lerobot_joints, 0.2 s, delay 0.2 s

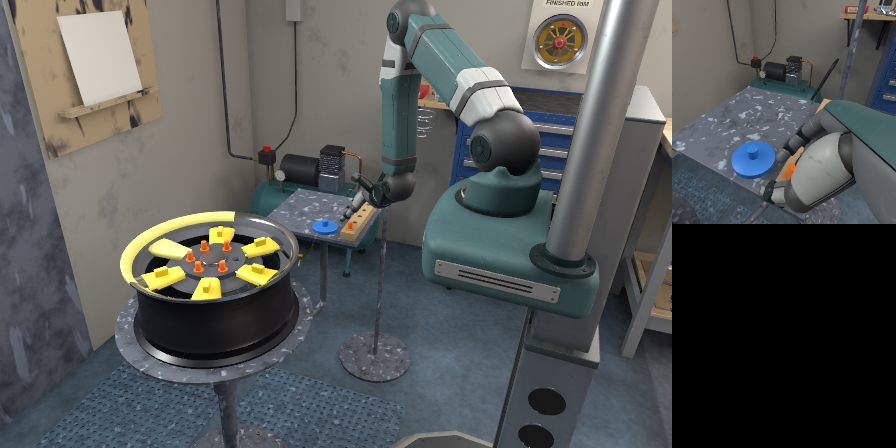R joints 39 54 132 -59 55, 453 -267 89, 63 12 -76, 19 -98 0, 14, tips 15 26 124, 15 67 126, 6 43 74. Torso joints 725. Base. Camera 1 873 698, 34 -82 -46, -92 -40 2
{"j1.pos": 38.5, "j2.pos": 54.4, "j3.pos": 132.3, "j4.pos": -58.9, "j5.pos": 54.7, "grip.pos": 15, "thumb_x.pos": 15.3, "thumb_y.pos": 26.4, "thumb_z.pos": 124.2, "index_x.pos": 15.1, "index_y.pos": 67.3, "index_z.pos": 125.8, "middle_x.pos": 6.4, "middle_y.pos": 43.3, "middle_z.pos": 73.9, "t1.pos": 725.2, "forward.pos": 0.0, "left.pos": 0.0, "turn_left.pos": 0.0}

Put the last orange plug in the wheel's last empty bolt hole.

{"j1.pos": 45.6, "j2.pos": 54.8, "j3.pos": 133.1, "j4.pos": -60.0, "j5.pos": 54.3, "grip.pos": 14, "thumb_x.pos": 15.3, "thumb_y.pos": 26.7, "thumb_z.pos": 124.1, "index_x.pos": 14.9, "index_y.pos": 67.0, "index_z.pos": 125.7, "middle_x.pos": 6.3, "middle_y.pos": 43.4, "middle_z.pos": 73.9, "t1.pos": 725.2, "forward.pos": 0.0, "left.pos": 0.0, "turn_left.pos": 0.0}
